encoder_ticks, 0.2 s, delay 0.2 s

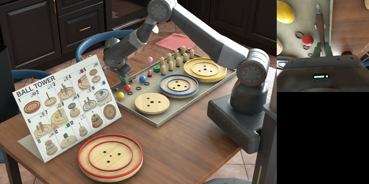R joints -43 69 62 -20 58 -55, 592 325 30, 11 -29 -95, 94 35 0, 15. Torso joints 478. Base. Camera -1066 1063 1152, 75 -37 -55, -44 -90 -1
1559,2830,2758,1823,2704,1419,15,478,0,0,2048

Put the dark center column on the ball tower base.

1558,2814,2762,1826,2716,1415,0,478,0,0,2048
